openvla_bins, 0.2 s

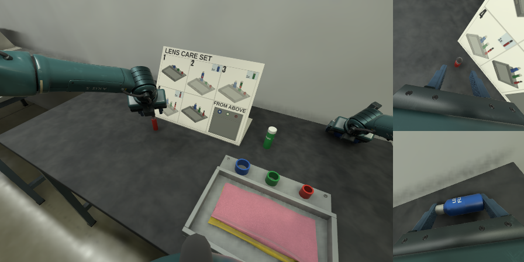R 578 13 717, 40 20 89, 80 40 -45, 97. L -162 -70 656, -12 25 96, 98 -14 16, 54. Base. Head 0 41. Camera 498, 0 -75 -66

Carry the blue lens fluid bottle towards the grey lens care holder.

127 115 114 126 133 142 199 128 128 128 128 128 128 126 128 128 128 128 128
